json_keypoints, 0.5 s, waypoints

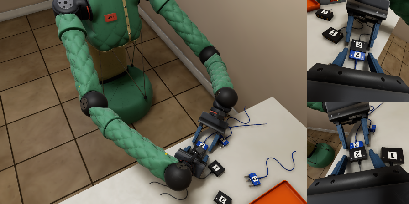R 1009 -115 19, -33 73 -59, 91 41 0, 65. L 989 -70 18, 33 -75 -57, -91 -41 1, 60. Camera 1292 -493 915, -52 33 -79, 54 84 -1
{"right": {"points": [1048.8, -203.2, 89.9, 970.2, -132.5, 18.8, 1047.9, -97.5, 19.0]}, "left": {"points": [948.4, 20.2, 86.4, 952.0, -86.6, 18.7, 1025.0, -53.8, 18.2]}}

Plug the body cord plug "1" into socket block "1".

{"right": {"points": [1062.9, -217.6, 121.2, 986.2, -141.1, 50.5, 1077.2, -109.8, 51.2]}, "left": {"points": [958.4, 55.9, 121.9, 950.7, -51.2, 54.2, 1029.2, -24.3, 53.6]}}
